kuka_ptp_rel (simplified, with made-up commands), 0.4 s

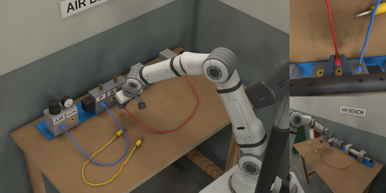R joints -20 23 102 -16 32 31, 638 180 58, 43 1 -90, -1 100 0, 14. Torso joints 336. Base. Camera -517 1037 1314, 58 -50 -64, -64 -77 1

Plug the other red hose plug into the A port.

PTP_REL {A1 0.43, A2 1.00, A3 -1.54, A4 1.02, A5 0.57, A6 -1.42}
GRIP(0.1)
